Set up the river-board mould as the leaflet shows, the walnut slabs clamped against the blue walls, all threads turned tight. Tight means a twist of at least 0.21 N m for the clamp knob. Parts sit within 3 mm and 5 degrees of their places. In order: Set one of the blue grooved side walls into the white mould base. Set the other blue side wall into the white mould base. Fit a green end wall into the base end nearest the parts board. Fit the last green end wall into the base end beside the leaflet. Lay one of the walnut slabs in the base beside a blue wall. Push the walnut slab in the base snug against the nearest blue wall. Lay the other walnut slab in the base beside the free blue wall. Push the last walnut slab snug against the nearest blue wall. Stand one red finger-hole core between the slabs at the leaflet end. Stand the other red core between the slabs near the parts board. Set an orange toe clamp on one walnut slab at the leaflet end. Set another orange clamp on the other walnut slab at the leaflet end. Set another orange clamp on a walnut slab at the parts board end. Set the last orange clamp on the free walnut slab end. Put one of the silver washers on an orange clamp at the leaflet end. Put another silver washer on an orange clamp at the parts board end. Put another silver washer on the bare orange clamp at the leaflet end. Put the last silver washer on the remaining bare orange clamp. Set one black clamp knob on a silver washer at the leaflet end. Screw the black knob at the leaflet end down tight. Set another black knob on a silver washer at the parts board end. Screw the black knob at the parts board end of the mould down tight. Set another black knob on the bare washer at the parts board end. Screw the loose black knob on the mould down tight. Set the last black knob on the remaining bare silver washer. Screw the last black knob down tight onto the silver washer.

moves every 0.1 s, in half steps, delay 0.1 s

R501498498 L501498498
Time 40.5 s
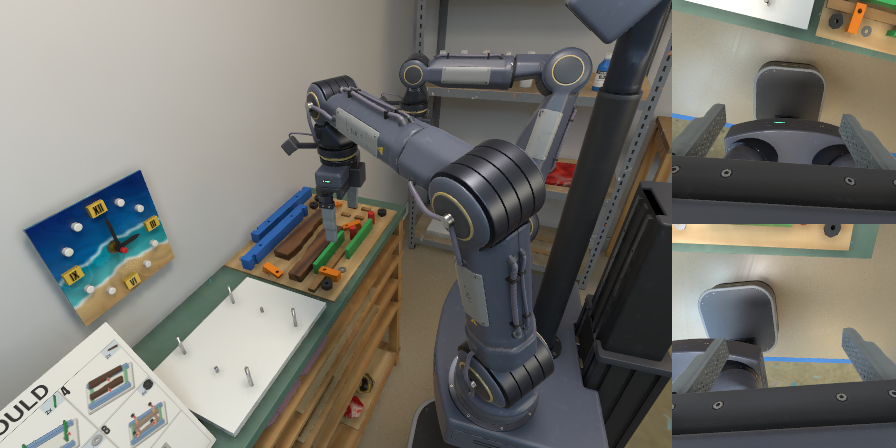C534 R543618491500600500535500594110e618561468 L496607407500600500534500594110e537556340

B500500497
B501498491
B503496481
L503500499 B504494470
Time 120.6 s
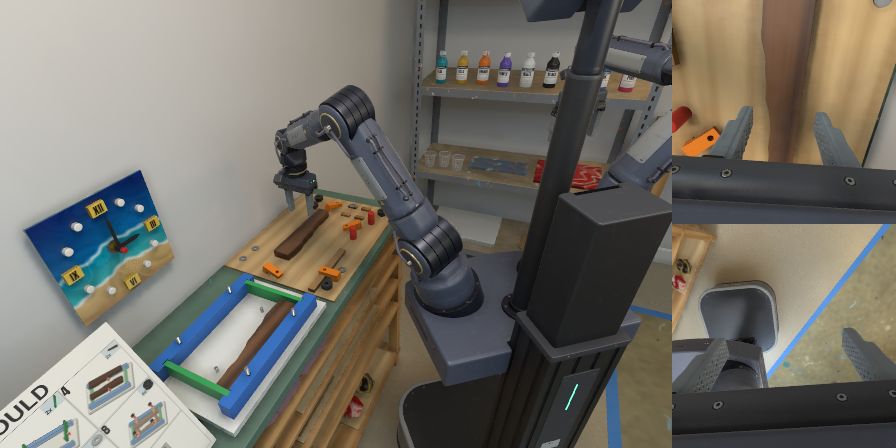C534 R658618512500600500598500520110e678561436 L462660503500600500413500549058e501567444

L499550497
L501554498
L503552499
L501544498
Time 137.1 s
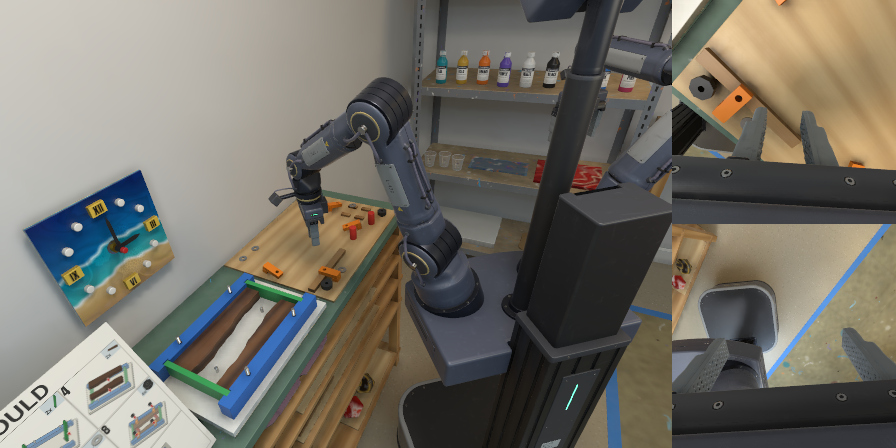C534 R658618512500600500598500520110e678561436 L476661469500600500476500597032e516558418

L579500582501532498500
L576500578501530498500
L574502577500530500500
L564510566502528501500
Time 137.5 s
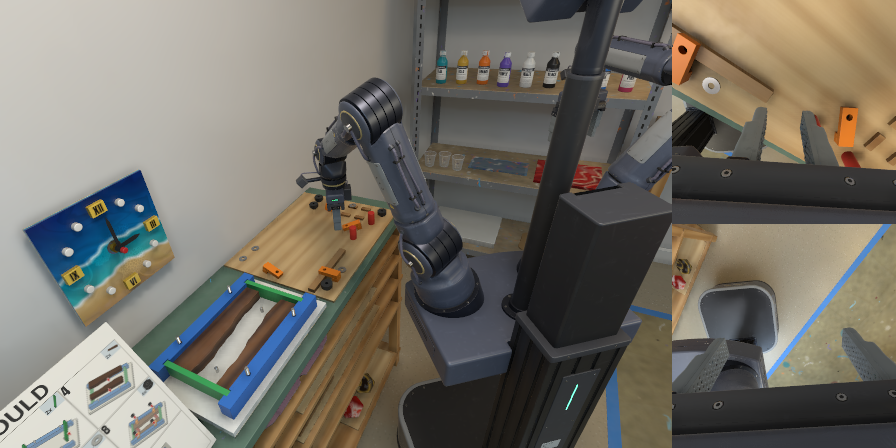C534 R658618512500600500598500520110e678561436 L492661486500600499499501600032e512559423

L549520550503522499500
L532524531501512498500e480512533
L514522513500506500500
L504512502
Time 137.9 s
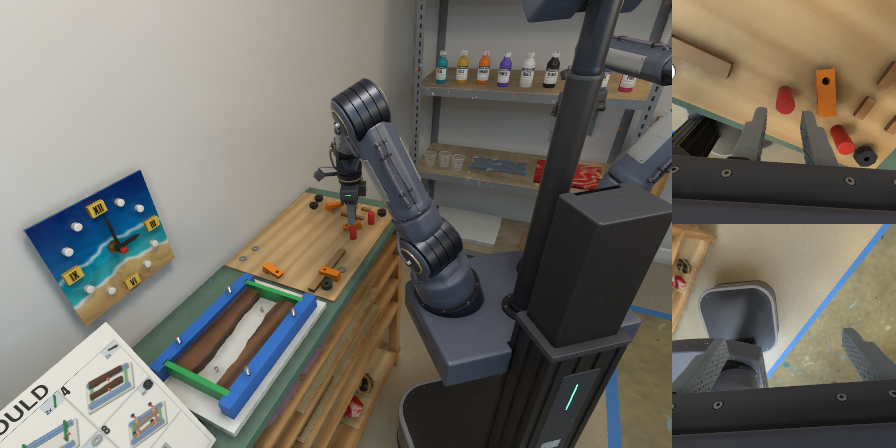C534 R658618512500600500598500520110e678561436 L501665495500600499512501599032e508561431

hold
hold
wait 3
L497500496
hold
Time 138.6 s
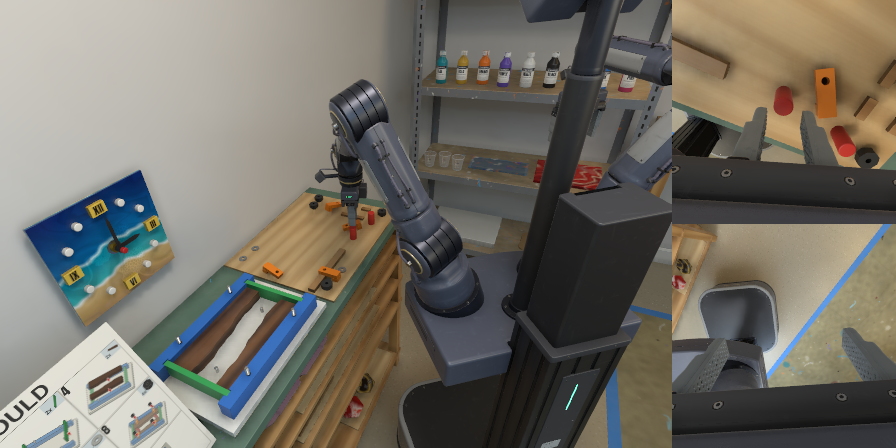C534 R658618512500600500598500520110e678561436 L501666496500600500513500599032e507562432

hold
hold
L499512497
L499526497
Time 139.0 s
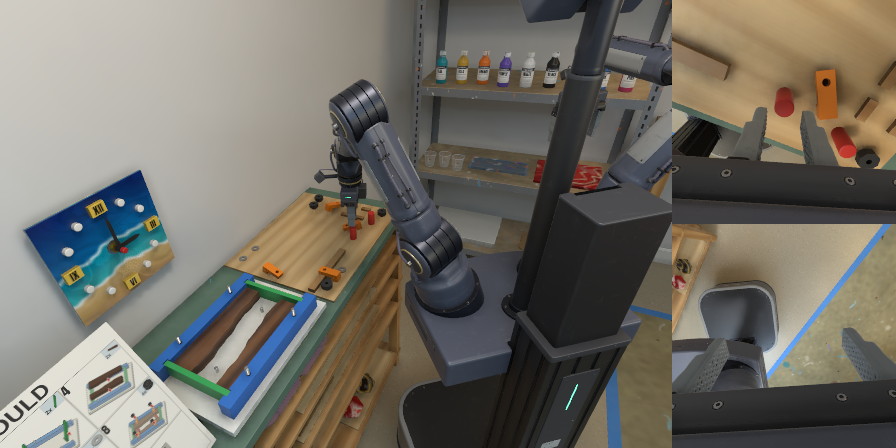C534 R658618512500600500598500520110e678561436 L501667495500600500513500599032e507562432

L498536499
L500536500
L501528498
L501516498
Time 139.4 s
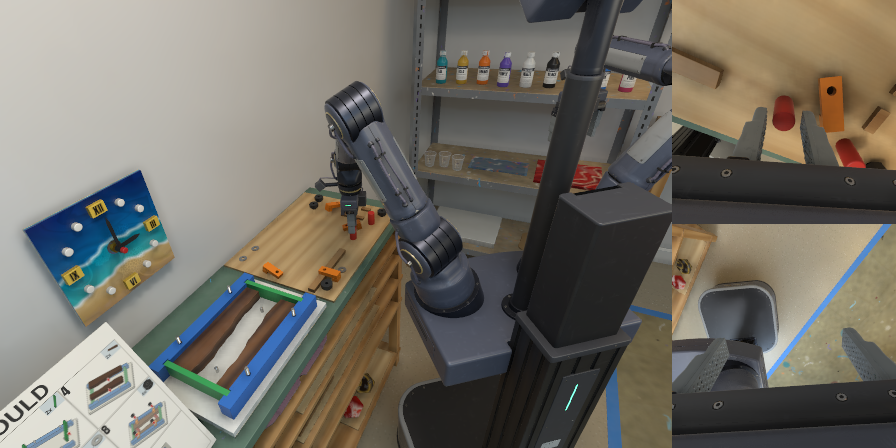C534 R658618512500600500598500520110e678561436 L501674495500600500513500599032e505563436

L501506498
hold
hold
L501498498500500500468
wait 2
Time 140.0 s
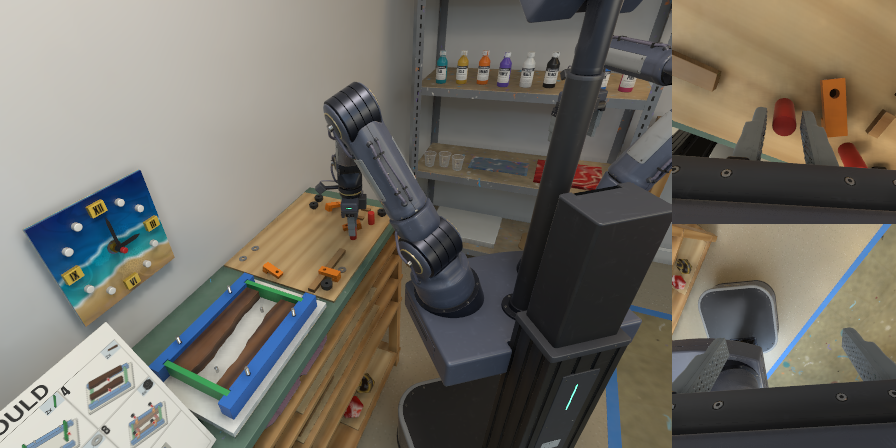C534 R658618512500600500598500520110e678561436 L501675495500600500513500599032e504564438

hold
hold
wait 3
L499486497
L498470495
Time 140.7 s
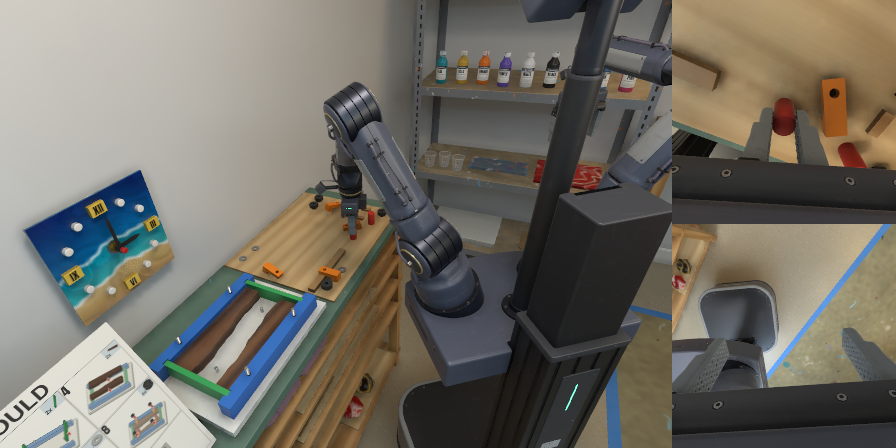C534 R658618512500600500598500520110e678561436 L501675495500600500513500599020e504564438

L488446483
L472434467500498500500
L450444443500496500500
L432468424500496500500
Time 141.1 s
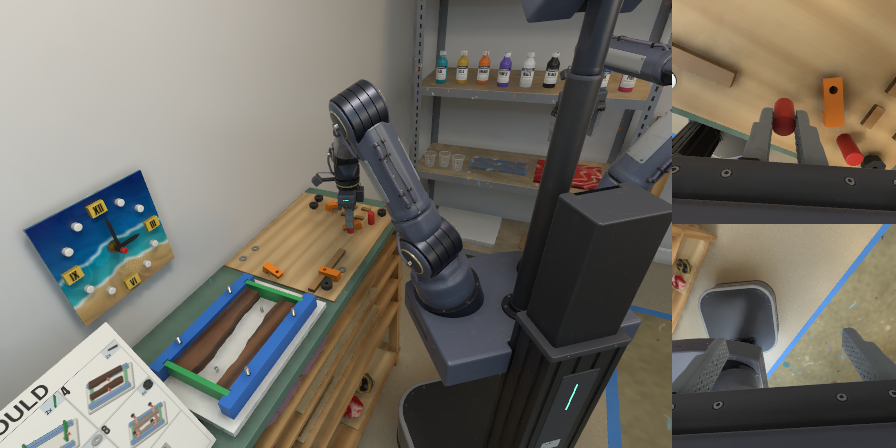C534 R658618512500600500598500520110e678561436 L498666492500600500512500599020e508561430

L423486415500496500500
L423492415500496500500
L425492411498496499500
L427492410498496499500
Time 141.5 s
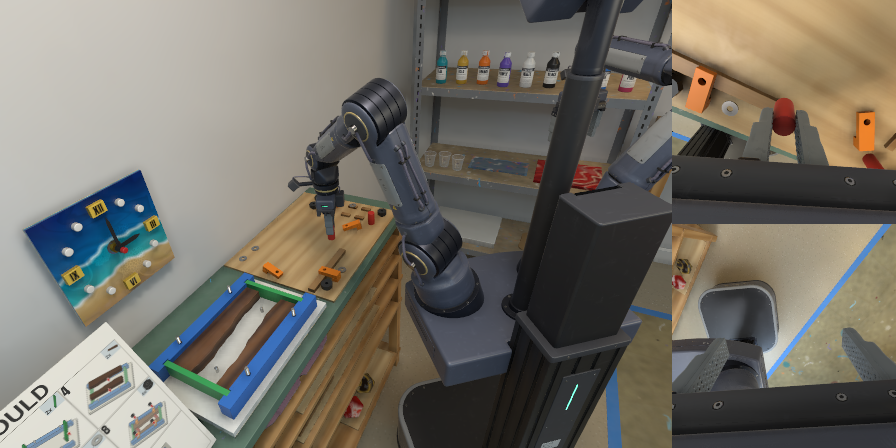C534 R658618512500600500598500520110e678561436 L483661476500600500509500600020e514558419

L427492408499494502500
L430494409
L432492406499496502500
L432492406500496500500
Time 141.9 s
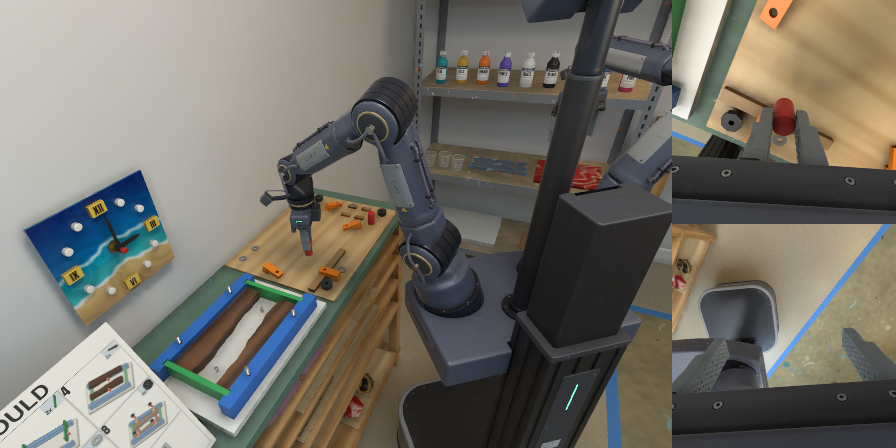C534 R658618512500600500598500520110e678561436 L468660457500600500506500600020e518557416

L433494404500494500500
L436494406
L438494402499496502500
L441492401499496502500
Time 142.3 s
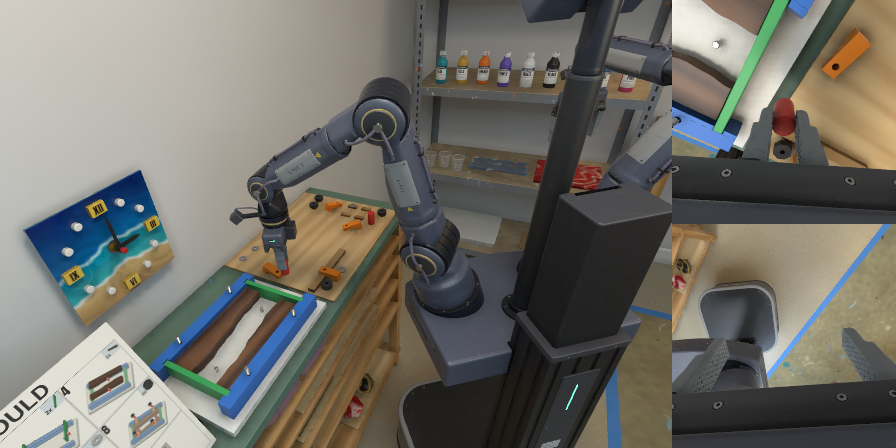C534 R658618512500600500598500520110e678561436 L454659437500600500503500600020e517558417

L442492399498496499500
L443492400498496499500
L447494397500494500500
L448494396
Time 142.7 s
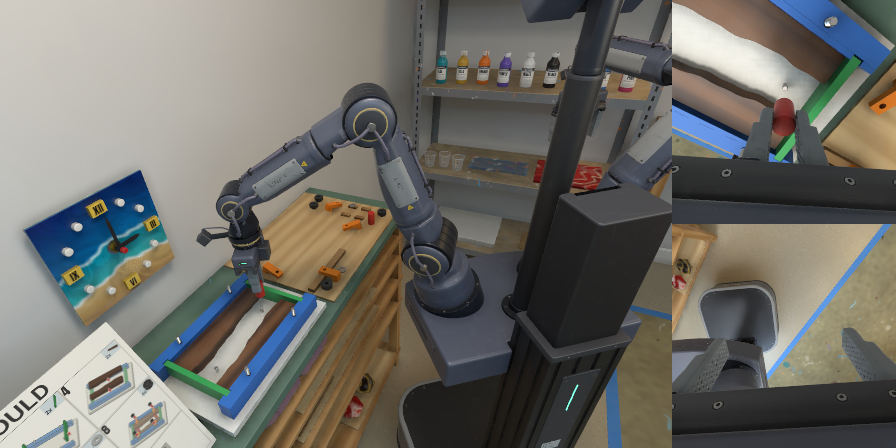C534 R658618512500600500598500520110e678561436 L442657417501600500500500600020e509560421

L449492394499496502500
L450494395499496502500e442534492
L454500396499494502500
L459510401
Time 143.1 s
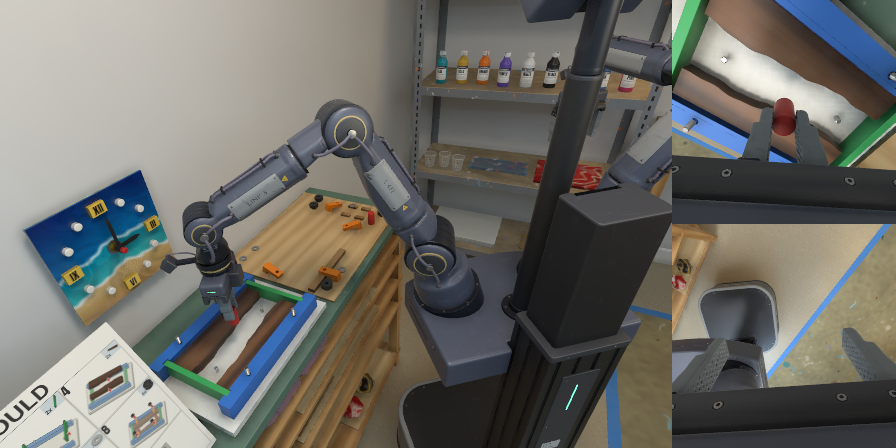C534 R658618512500600500598500520110e678561436 L431656395500600500496500600020e498566421

L468530423500496500500
L480548453
L491546478
L497530492
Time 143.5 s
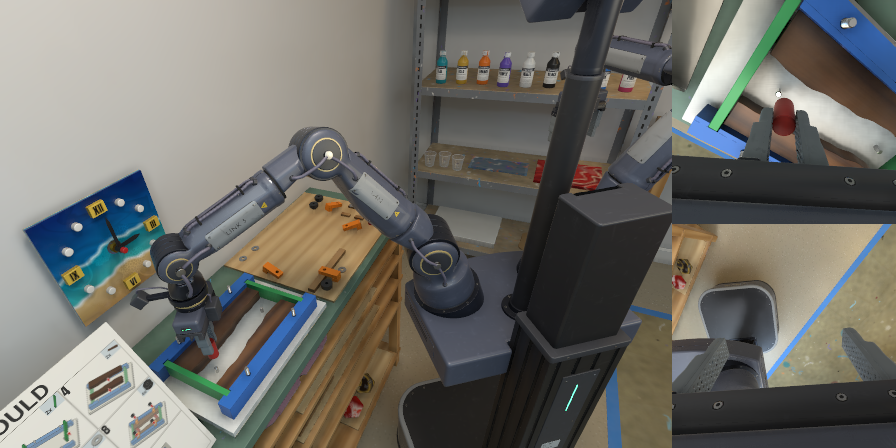C534 R658618512500600500598500520110e678561436 L425662379501600501493499600020e486576417

L501512498
hold
L502500501
hold
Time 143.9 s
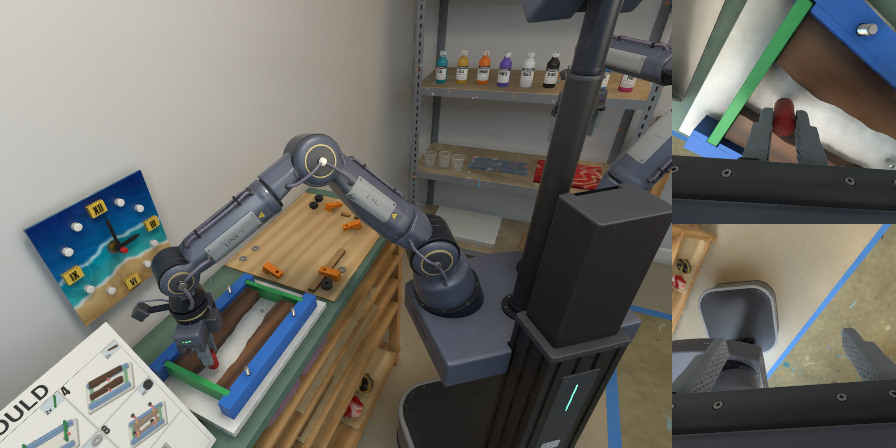C534 R658618512500600500598500520110e678561436 L424666378500600500493500600020e484577417

hold
L504502500
L504506500497500501500
L504508500
L503508499
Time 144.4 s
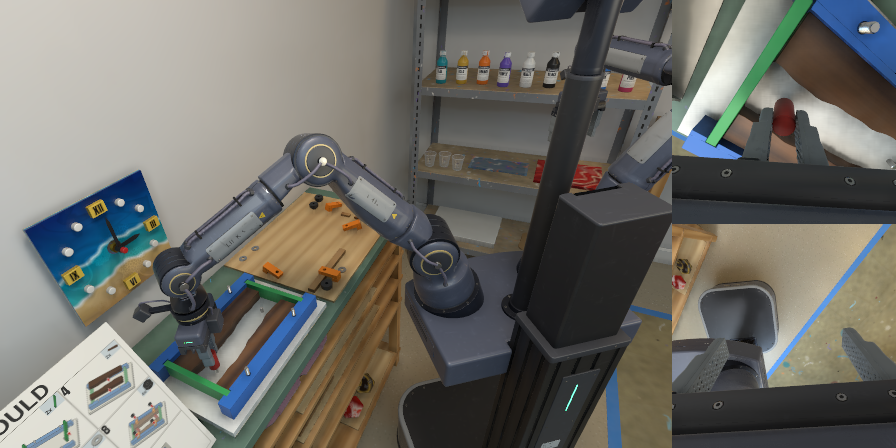C534 R658618512500600500598500520110e678561436 L424667378500600500493500600020e484577417

L503510499
L502510501
L502510501
L502510501
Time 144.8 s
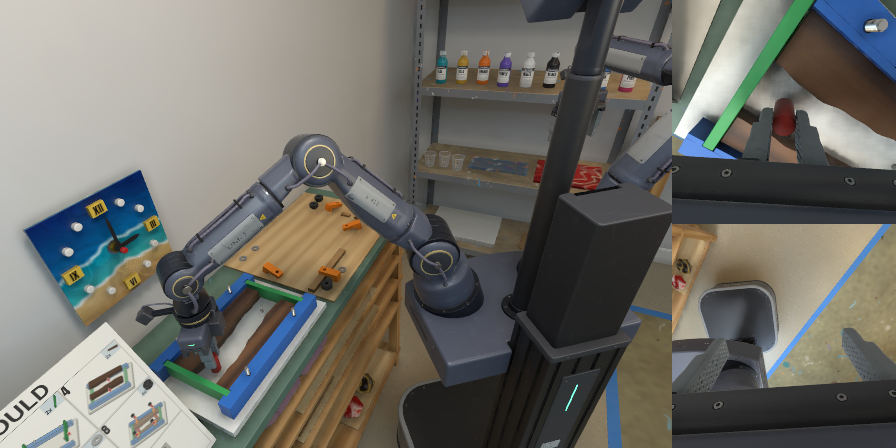C534 R658618512500600500598500520110e678561436 L425669378500600499493501600020e484578417

L501510498
L501510498
hold
hold
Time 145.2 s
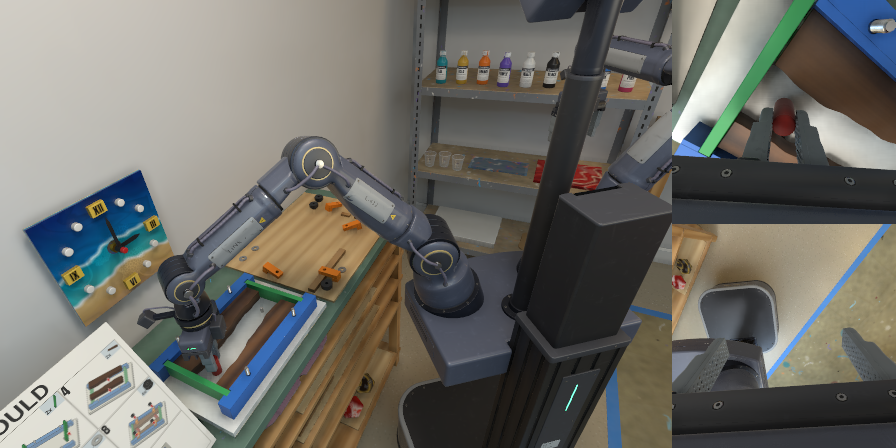C534 R658618512500600500598500520110e678561436 L424672378500600499493501600020e483579417

L502500501500500500512
hold
hold
hold
hold
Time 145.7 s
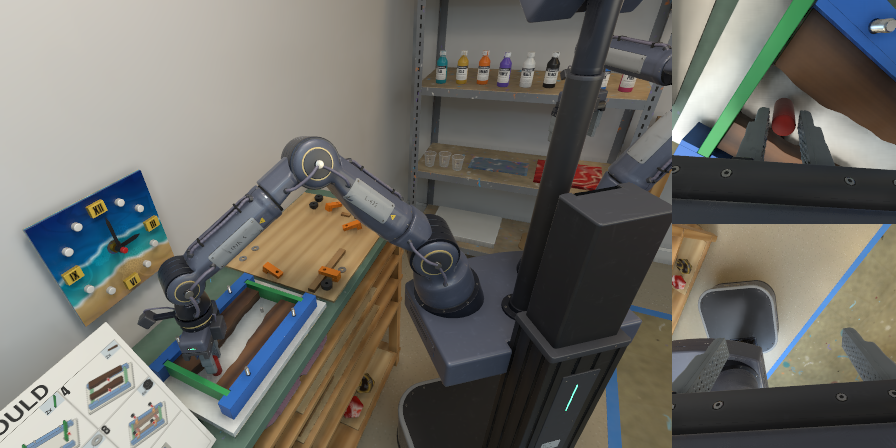C534 R658618512500600500598500520110e678561436 L424672378500600499493501600032e483579417

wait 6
L504498500
hold
hold
hold
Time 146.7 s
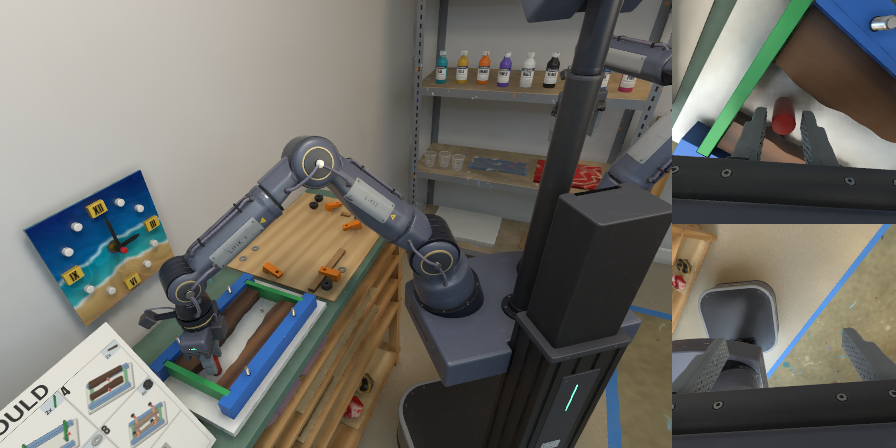C534 R658618512500600500598500520110e678561436 L425672378500600499493501600032e483579417

L502486501
L506472507500502500500
L519456525500508500500
L533450547500516500500
L549460570500522500500
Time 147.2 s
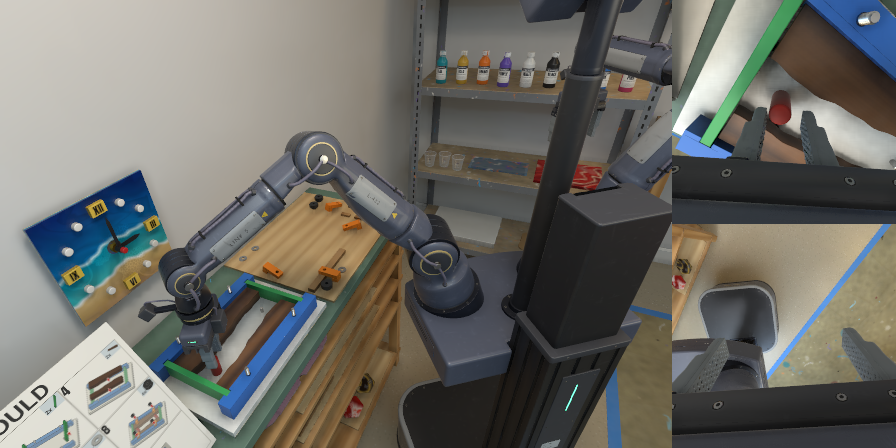C534 R657618512500600500598500520110e678561436 L426667380500600499496501600032e486575418

L559480586501528498500
L565494591501530498500
L562496589500530500500
L565496593500532500500
